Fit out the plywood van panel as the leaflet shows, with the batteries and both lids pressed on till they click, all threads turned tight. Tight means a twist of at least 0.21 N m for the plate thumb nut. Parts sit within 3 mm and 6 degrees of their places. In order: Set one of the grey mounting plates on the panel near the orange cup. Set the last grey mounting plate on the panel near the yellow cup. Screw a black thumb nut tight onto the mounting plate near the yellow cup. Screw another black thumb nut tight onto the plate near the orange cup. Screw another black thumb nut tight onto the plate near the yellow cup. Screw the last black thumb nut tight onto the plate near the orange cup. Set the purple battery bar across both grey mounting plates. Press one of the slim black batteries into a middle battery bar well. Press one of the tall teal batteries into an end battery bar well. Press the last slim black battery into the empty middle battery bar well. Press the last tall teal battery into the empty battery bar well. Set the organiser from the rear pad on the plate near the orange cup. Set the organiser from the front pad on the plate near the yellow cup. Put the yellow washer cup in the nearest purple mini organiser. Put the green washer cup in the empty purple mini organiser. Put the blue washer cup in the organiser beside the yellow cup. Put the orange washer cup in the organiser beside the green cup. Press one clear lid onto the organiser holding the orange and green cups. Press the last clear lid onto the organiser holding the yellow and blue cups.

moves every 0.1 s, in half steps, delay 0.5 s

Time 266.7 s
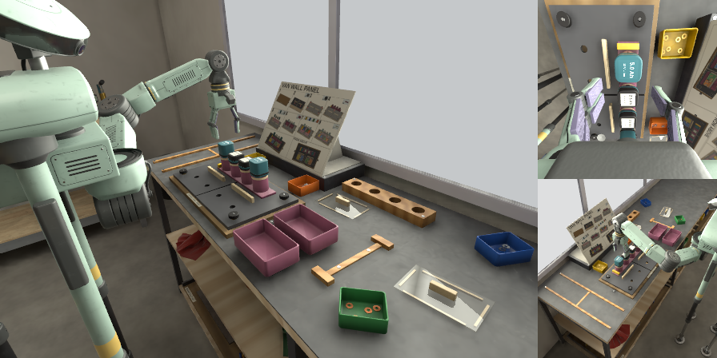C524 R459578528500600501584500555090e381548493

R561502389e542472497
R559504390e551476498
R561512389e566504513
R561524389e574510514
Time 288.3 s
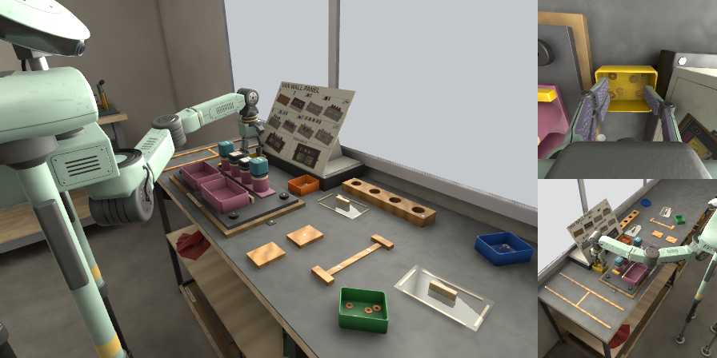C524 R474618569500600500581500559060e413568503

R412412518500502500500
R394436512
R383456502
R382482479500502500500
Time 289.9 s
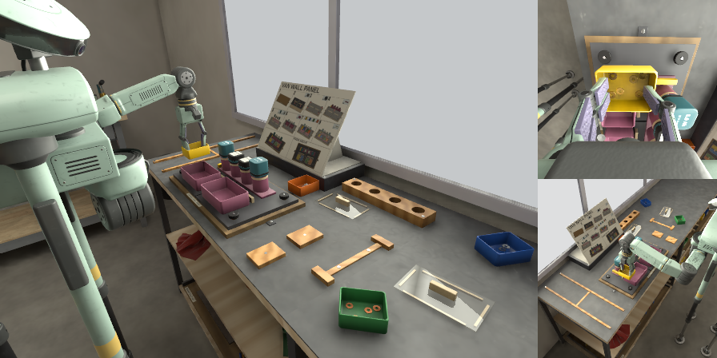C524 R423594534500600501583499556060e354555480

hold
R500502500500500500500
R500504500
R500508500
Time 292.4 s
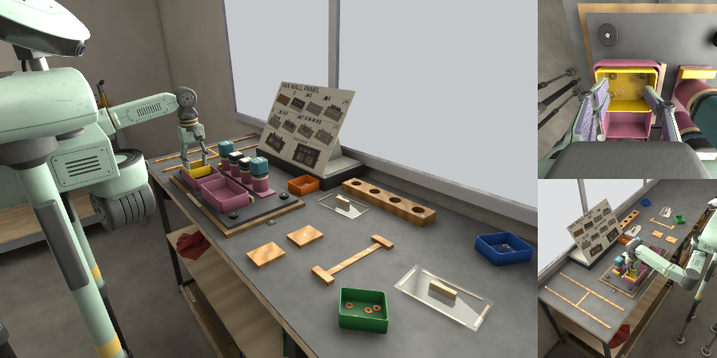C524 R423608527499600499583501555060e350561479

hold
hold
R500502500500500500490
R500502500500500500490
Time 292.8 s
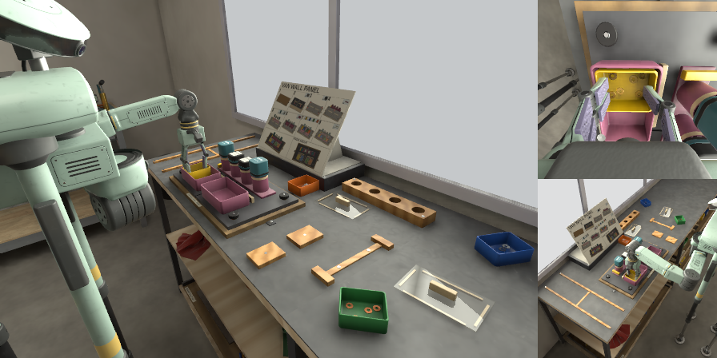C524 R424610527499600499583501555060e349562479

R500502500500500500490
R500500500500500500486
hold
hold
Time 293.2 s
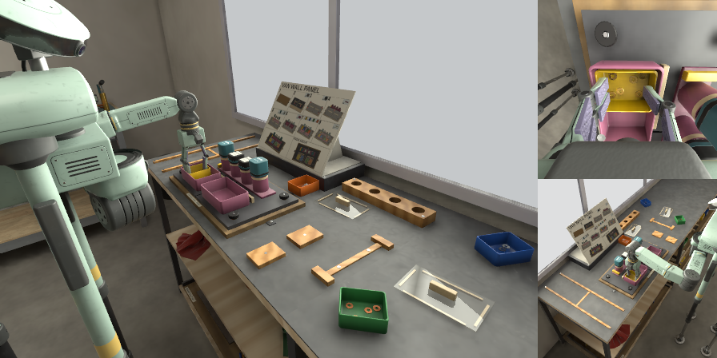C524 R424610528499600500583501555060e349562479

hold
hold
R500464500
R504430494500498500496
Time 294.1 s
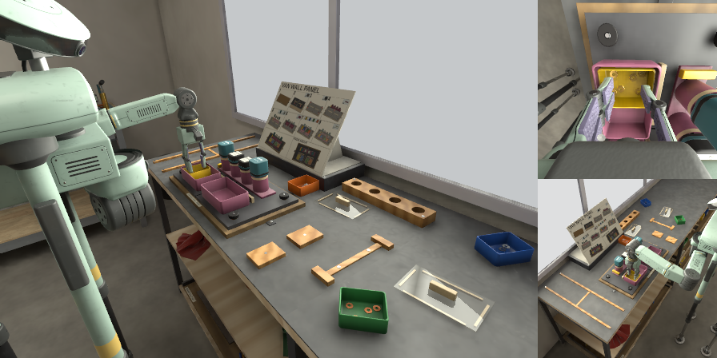C524 R424603527499600500583501556044e350558478

R574500388497454499500e539490525
R574502388497454499500e545490529
R574502388499454498500e559494536
R574502388499454498500e573502545
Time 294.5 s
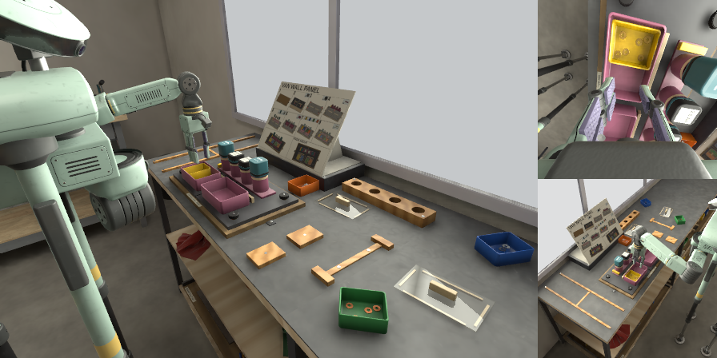C524 R436594509499600500566500575040e354549477

R573502391497456499500e588502547
R574500388497456499500e602498546
R576500387499454498500e616492537
R573504391499454498500e625500533
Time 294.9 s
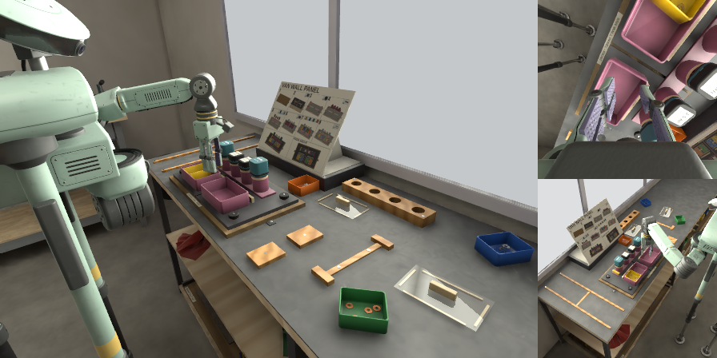C524 R453594485499600500536500593040e364546483

R572506389497454499500e639504525
R574510388497456499500e653514517
R574514388500456500500e658514502
R574516388499454498500e657514485
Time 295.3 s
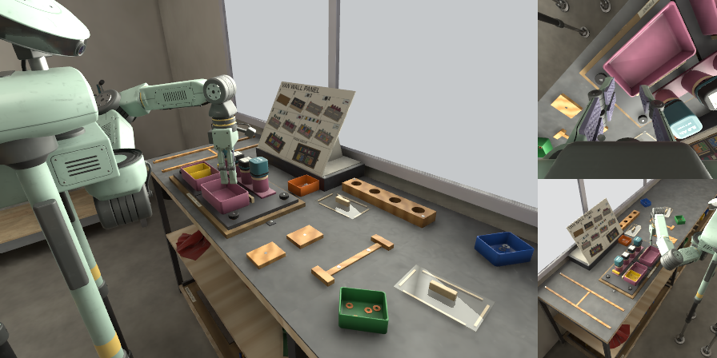C524 R469594461499600500503500600040e385544492

R574516388499454498500e653516472
R573518391499456498500e649522458
R574520388499454498500e636510442
R573518391499456498500e623510432
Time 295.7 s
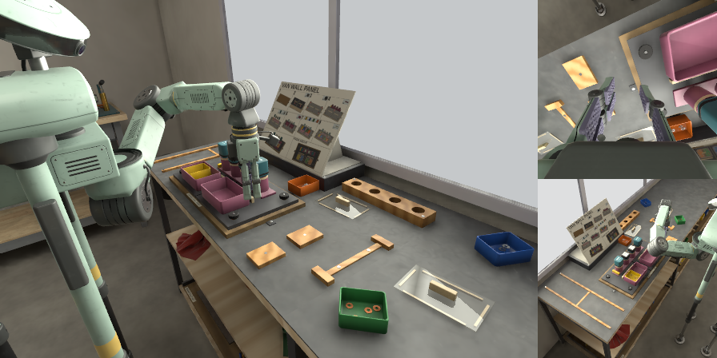C524 R485595437499600500470499596040e417546496

R574516388499456498500e616508420
R575518390499454498500e603508415
R575518390499454498500e598518408
R573518391499456498500e587516402
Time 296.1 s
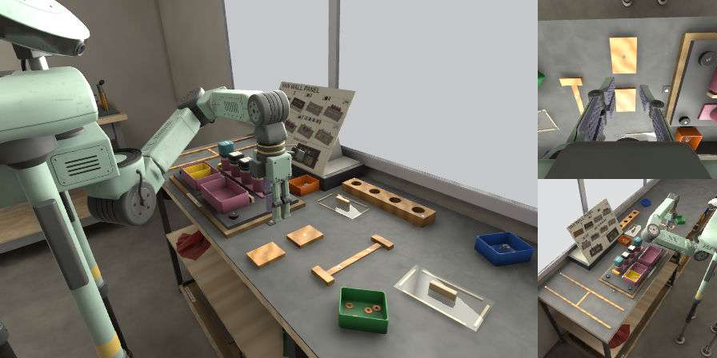C524 R503599411499600501437499577040e449548487

R572518393498456496500e570504398
R567516402498460496500
R557514419499468498500
R543510438499474498500
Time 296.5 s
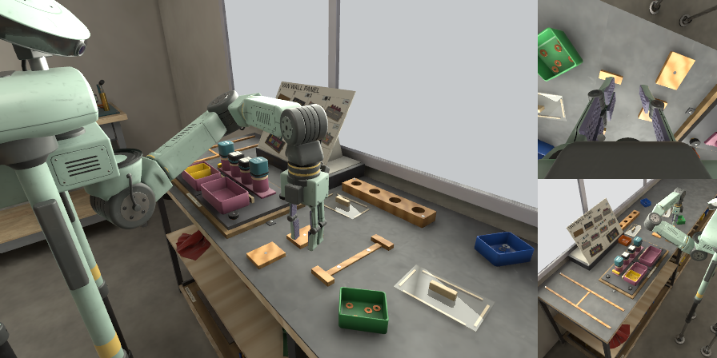C524 R518603387499600500415498552040e474550468

R531508456498480496500
R518506477
R508504492499498498500
hold
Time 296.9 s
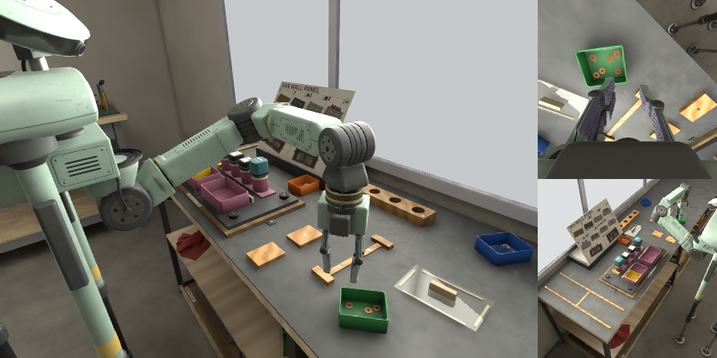C524 R531606369499600500404499529040e487551447

R500500500
R500504500
R503524501500502500500
R505546502500504500500
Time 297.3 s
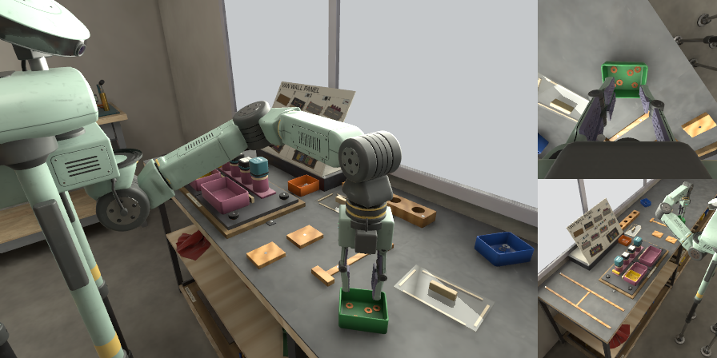C524 R535607363500600500402500521040e489551441

R505552502500504500500
R503544501500502500521
R500526500
hold
hold
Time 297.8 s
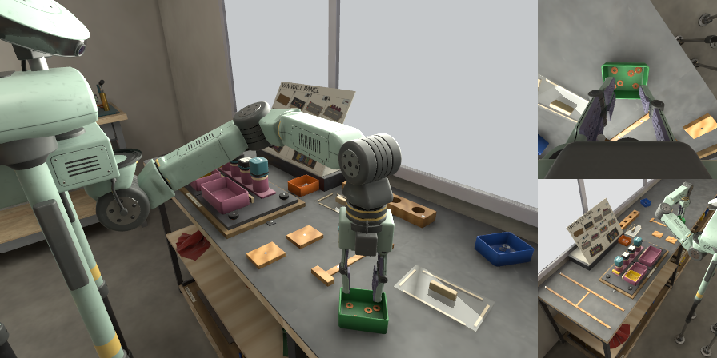C524 R535610363500600500402500522040e490554441

hold
hold
hold
hold
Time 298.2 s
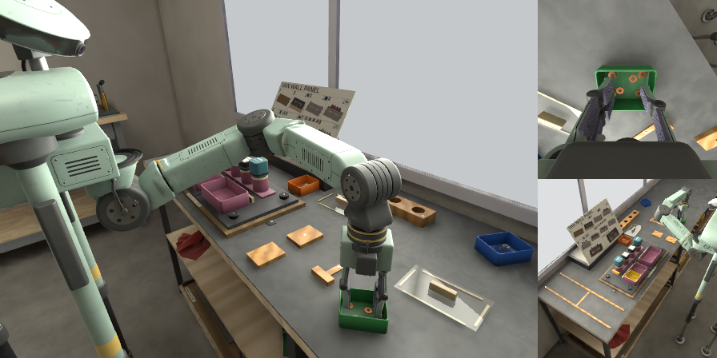C524 R536618363500600500403500523050e491557442

R500466500
R497432503
R482412525500496500500
R466416552500490500500e466460547
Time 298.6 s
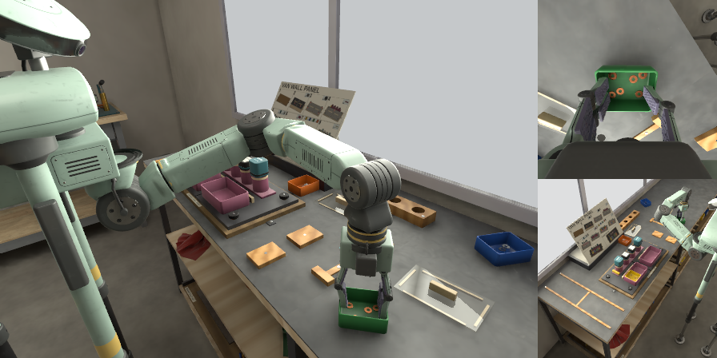C524 R536618363500600500403500523059e491557442

R448440577500484500500e452468577
R434466596500482500500e439474596
R428480607501480502500e427480603
R426484608501480502500e419486600
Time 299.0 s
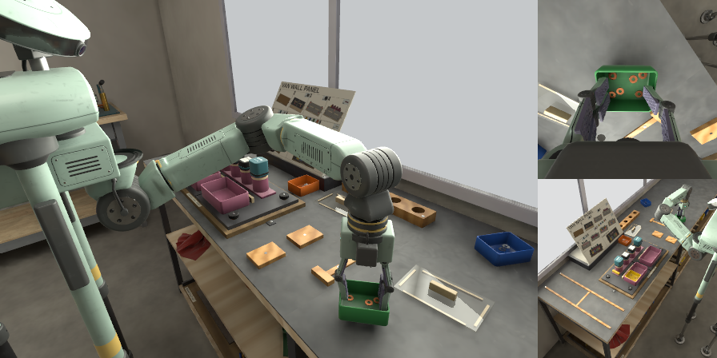C524 R535608364500600500403500523059e488550443

R426488608501478502500e410490595
R425488610501478502500e403496589
R425488610502480504500e396502583
R426488608502480504500e393506574
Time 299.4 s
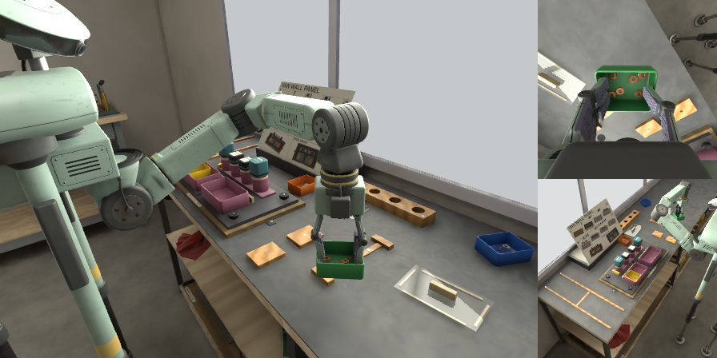C524 R523597382501600500401501511059e475544462

R425490608501478502500e385516571
R425490610501480502500
R425494610499480503500
R426496608499480503500e372534542
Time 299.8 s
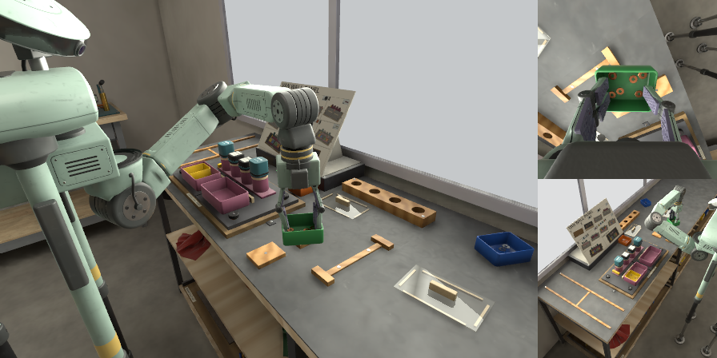C524 R505593408501600500400501494059e453543482

R425498610501478502500e358518524
R425500610501478502500e353508506
R426504608501480502500e356510494
R426508608501480502500e363510480
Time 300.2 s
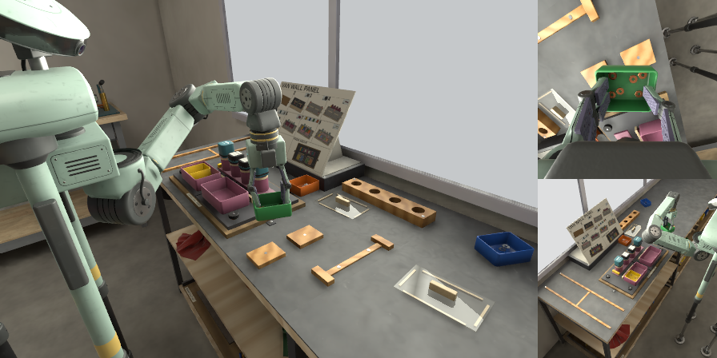C524 R488591431501600500402501478059e426548495

R428510607501480502500e372508470
R427510605501480502500e381502460
R437510592503482501500e406508464
R447512579503484501500e432518473
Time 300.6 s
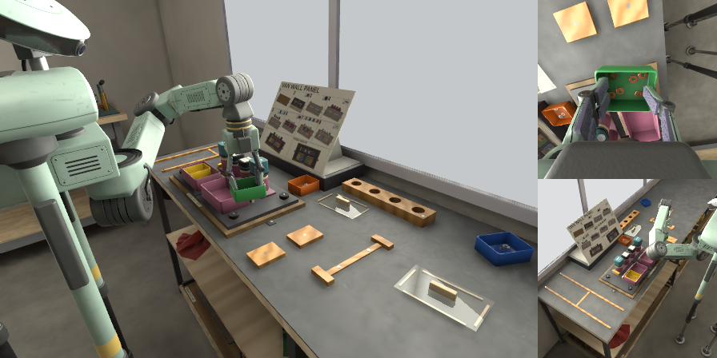C524 R474591452501600499406501465059e395552498

R461520560501488502500e450508476
R474524537500494500500e465488474
R489516515e482486484
R498506505
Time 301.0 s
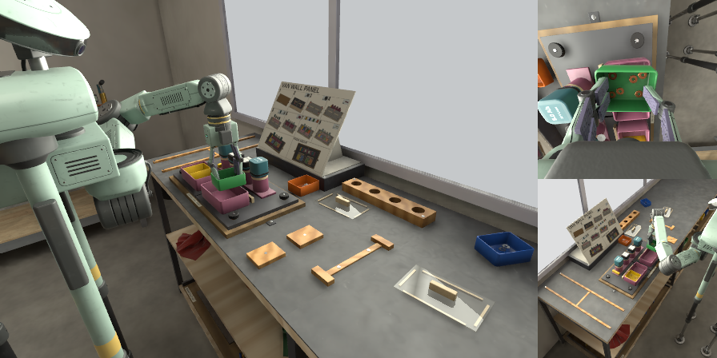C524 R458593474500600499413500451059e370554490

hold
hold
hold
R500504500
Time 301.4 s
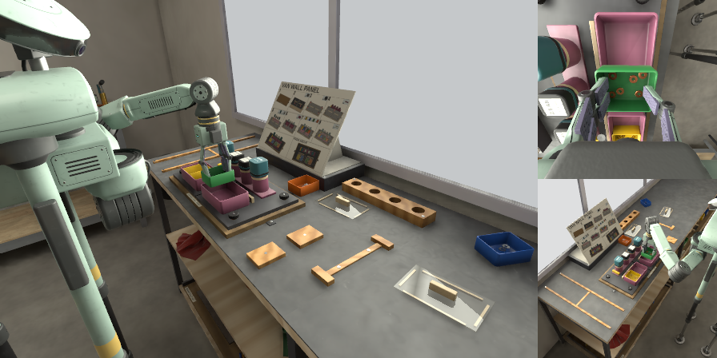C524 R450597485500600499417500445059e361554485

R498508501
R498510501
R500510500
R500512500
R500510500
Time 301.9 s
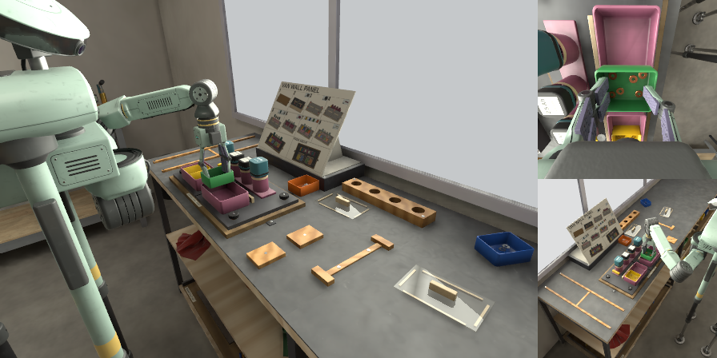C524 R450598485500600500416500445059e361554485

R500510500
R500510500
R500510500
R500510500
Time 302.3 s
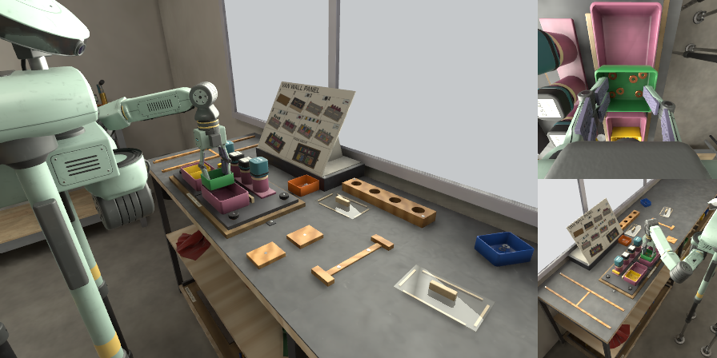C524 R450600485500600500416500445059e361555486

R500510500
R500512500
R500510500
R500510500
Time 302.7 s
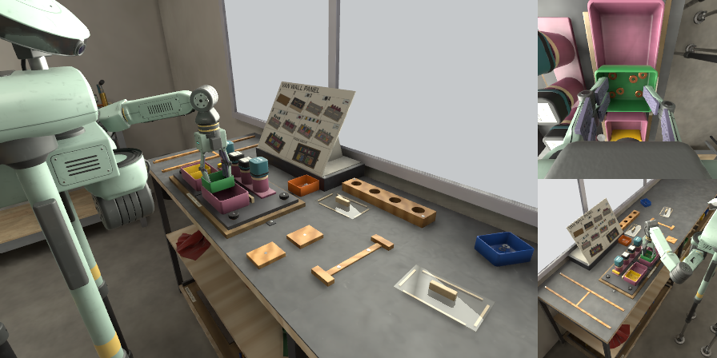C524 R450602485500600500416500445059e361556486

R500510500
R500510500
R500510500
R500510500
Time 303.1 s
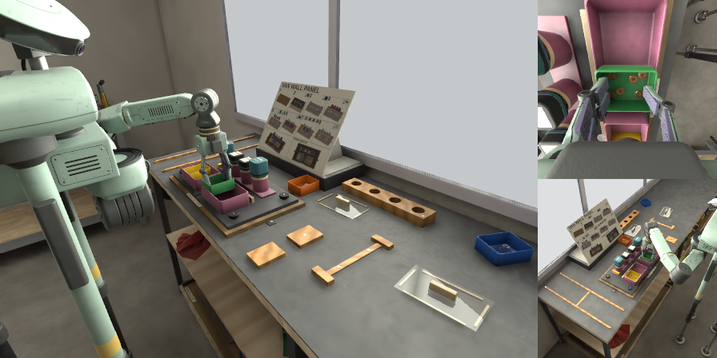C524 R450605485500600500416500445059e360557486

R500510500
R500510500
R500510500
R500510500
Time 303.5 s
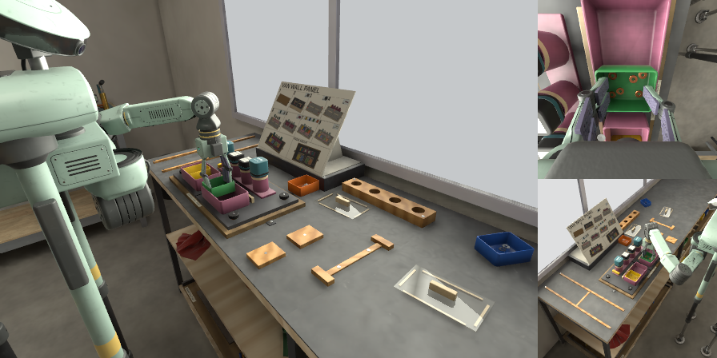C524 R450608486500600500416500445059e360558486

R500508500
hold
R500500500
hold
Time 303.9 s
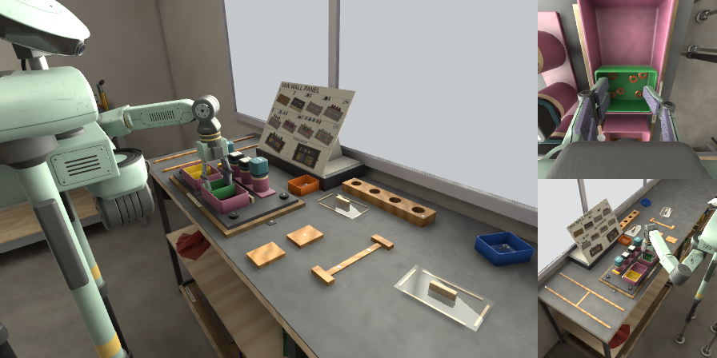C524 R450610486500600500416500445059e360559486

hold
hold
hold
hold
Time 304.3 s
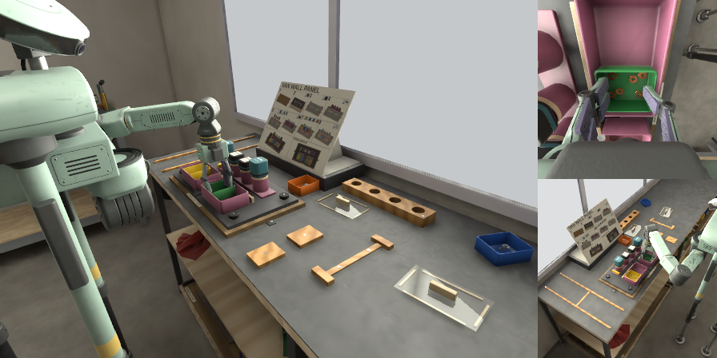C524 R450611486500600500416500445059e360559486

R500500500500500500490
R500500500500500500490
R500500500500500500484
hold
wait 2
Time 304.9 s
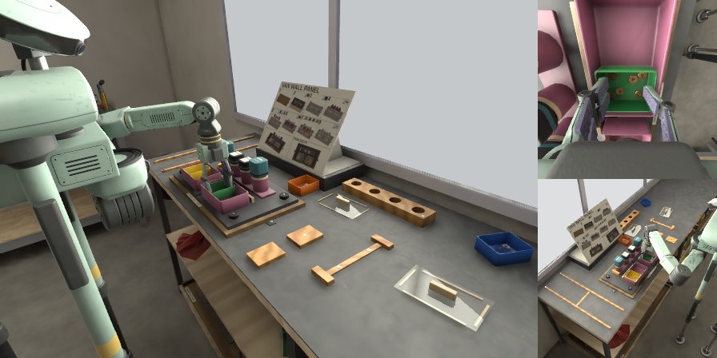C524 R450611486500600500416500445057e360559486

hold
hold
R500474500
R497448499
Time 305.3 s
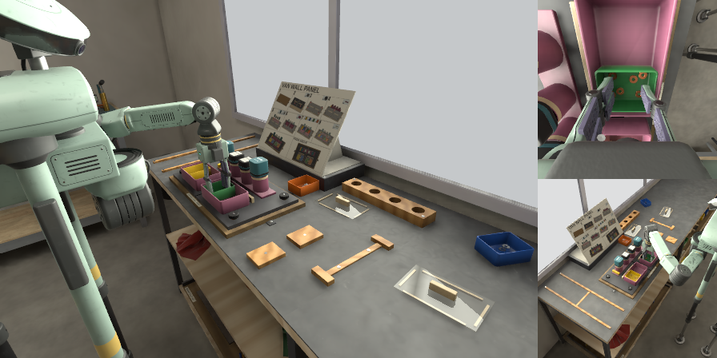C524 R450611486500600500416500445044e360559486

R488442492
R478452485
R473472483
R473492483
R482500488
hold
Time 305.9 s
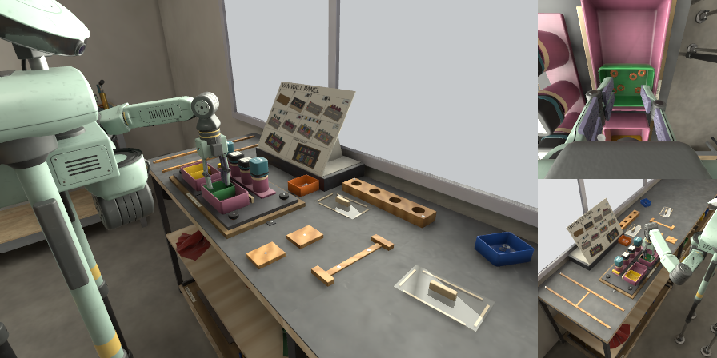C524 R450603485500600500416500445044e359555485

hold
hold
B500499500
B501495500
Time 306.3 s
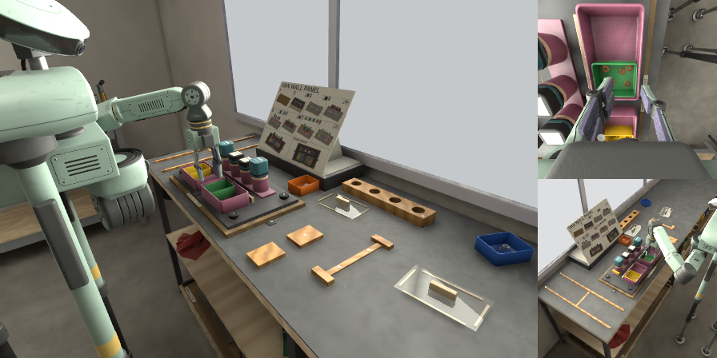C524 R444598481501600500416500445044e355555481

B503489500
B504484500
B506479500
B507473500
